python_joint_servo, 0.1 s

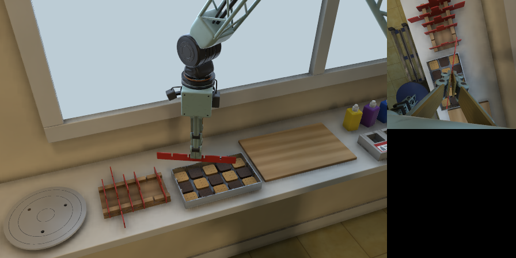R joints -28 38 106 3 36 -41, 691 362 129, 0 3 -100, 91 -40 -2, 2. Torso joints 107. Camera -145 655 873, 76 -26 -60, -33 -94 -1
arm.servo_j([-0.487, 0.663, 1.844, 0.054, 0.623, -0.712])
arm.gripper.move(0.002)
torso.move(0.107)

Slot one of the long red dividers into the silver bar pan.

arm.servo_j([-0.464, 0.654, 1.871, 0.056, 0.604, -0.902])
arm.gripper.move(0.000)
